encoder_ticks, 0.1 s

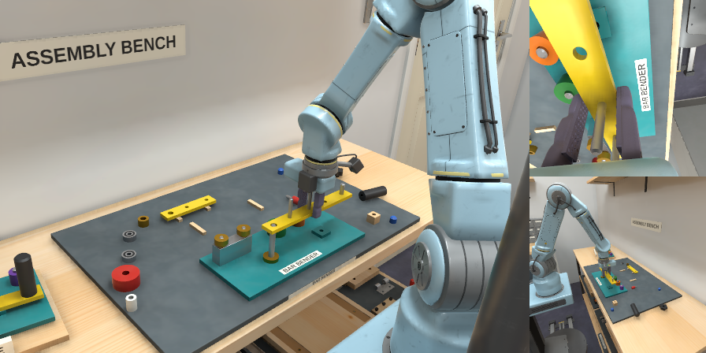R joints 40 24 31 133 -33 33 -88, 405 -91 106, 0 0 -100, -100 0 0, 29. Torso joints 497. Base. Camera -161 614 622, 64 -63 -44, -68 -73 5
2505,2318,2396,3562,1670,2425,1043,29,497,0,0,2048

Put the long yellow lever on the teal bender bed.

2481,2339,2368,3571,1650,2388,1080,18,497,0,0,2048
